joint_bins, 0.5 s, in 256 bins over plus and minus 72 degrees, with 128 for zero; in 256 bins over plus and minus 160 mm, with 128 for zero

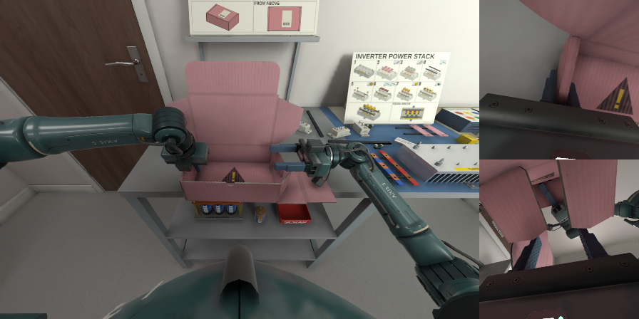R joints 26 36 -19 100 -55 70 -65, 441 -101 895, -2 100 0, -100 -2 3, 65. L joints 94 42 -96 115 -110 80 -107, 474 141 820, 37 0 -93, -4 -100 -2, 9. Torso joints 246. Base. Head 0 42. Camera 112 0 1181, 74 0 -67, 0 -100 0

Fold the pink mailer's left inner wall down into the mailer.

128 128 128 127 128 128 128 151 125 128 127 128 125 126 129 44 128 128 128 128 128 128
